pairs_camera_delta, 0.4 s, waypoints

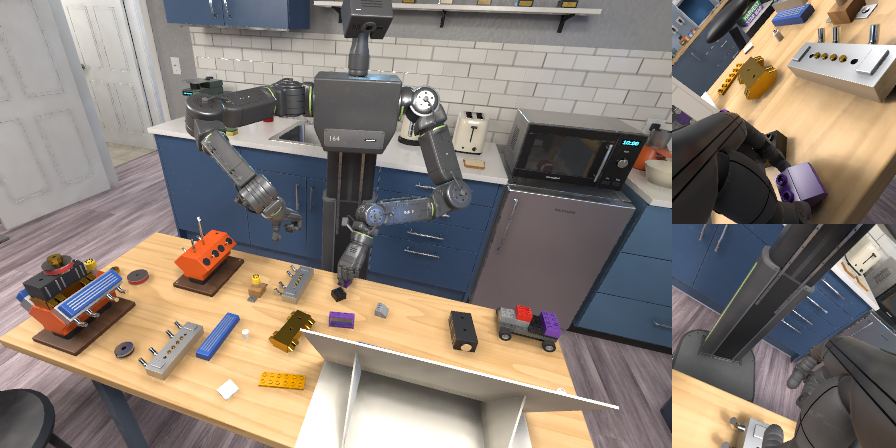R -143 35 940, -4 86 51, 54 -41 73, 22, tips 13 15 90, 14 63 91, 5 37 62, -8 34 55, -18 33 50. L 29 162 977, -4 86 51, 53 -42 74, 16, tips 12 -19 104, 13 -58 105, 5 -37 55, -8 -34 50, -18 -33 45. Base. Camera 1508, 4 -86 -51

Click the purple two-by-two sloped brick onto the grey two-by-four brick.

R: position x=+0 y=+1 z=+0 rotation rx=-0.3 ry=+0.4 rz=+0.2 grip=-1 thumb thumb_x=+0 thumb_y=+1 thumb_z=+0 index index_x=+0 index_y=-1 index_z=+0 middle middle_x=+0 middle_y=+0 middle_z=+0 ring ring_x=+0 ring_y=-1 ring_z=-1 little little_x=+0 little_y=+0 little_z=+0 | L: position x=+2 y=-8 z=-5 rotation rx=-0.1 ry=+0.6 rz=+0.4 grip=-14 thumb thumb_x=+1 thumb_y=-14 thumb_z=-3 index index_x=+1 index_y=+13 index_z=-3 middle middle_x=+0 middle_y=-1 middle_z=-2 ring ring_x=+0 ring_y=-1 ring_z=-2 little little_x=+0 little_y=-1 little_z=-1 | base forward=+0 left=+0 turn_left=+0.0
